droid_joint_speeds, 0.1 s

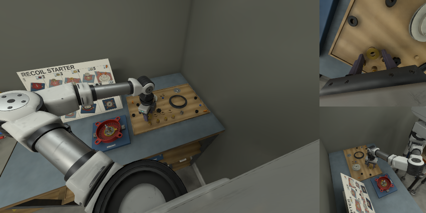R joints -48 105 100 124 83 74 -124, 632 -88 33, 1 1 -100, 77 -64 0, 52. Torso joints 644. Base. Camera 243 -25 571, 61 -21 -76, -32 -95 0

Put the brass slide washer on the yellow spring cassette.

[0.00, -0.02, 0.03, -0.01, 0.02, -0.01, 0.01, 0.53, 0.000, 0.000, 0.000, 0.00]
